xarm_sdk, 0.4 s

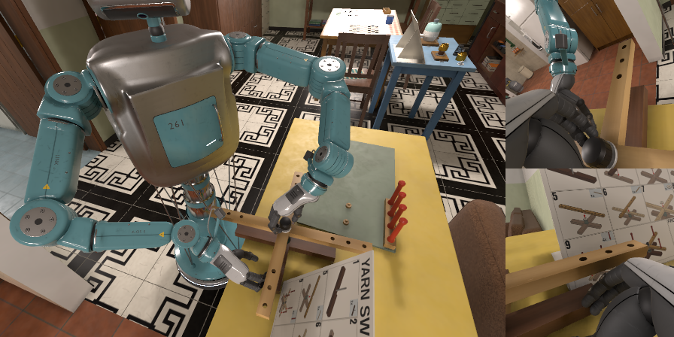R 519 -42 31, 12 68 -72, 99 -17 1, 39, tips 15 20 124, 21 74 125, 4 74 126. L 493 73 108, 0 1 -100, 18 98 1, 39, tips 15 -20 124, 21 -74 125, 4 -74 125. Base. Camera 759 -207 678, -60 41 -69, 59 81 -4
right.set_servo_cartesian([518.8, -42.2, 30.9, 179.1, -44.0, 81.0])
right.set_gripper_position(346)
right.move_thumb(15.0, 19.9, 124.4)
right.move_index(20.8, 74.0, 125.3)
right.move_middle(4.3, 74.0, 125.8)
left.set_servo_cartesian([492.7, 73.4, 108.4, 179.3, 0.1, 169.4])
left.set_gripper_position(343)
left.move_thumb(14.7, -19.9, 124.1)
left.move_index(21.0, -73.6, 125.5)
left.move_middle(3.8, -73.7, 125.3)
base.move(0.0, 0.0, 0.0)

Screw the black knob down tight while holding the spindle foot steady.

right.set_servo_cartesian([518.0, -43.5, 26.4, 180.1, -43.6, 80.2])
right.set_gripper_position(344)
right.move_thumb(14.9, 20.1, 124.3)
right.move_index(19.8, 73.1, 125.3)
right.move_middle(3.3, 74.0, 124.8)
left.set_servo_cartesian([492.3, 72.1, 108.0, 179.8, 0.2, 191.4])
left.set_gripper_position(346)
left.move_thumb(14.8, -19.6, 124.1)
left.move_index(21.0, -73.7, 125.5)
base.move(-0.1, 0.0, 0.0)
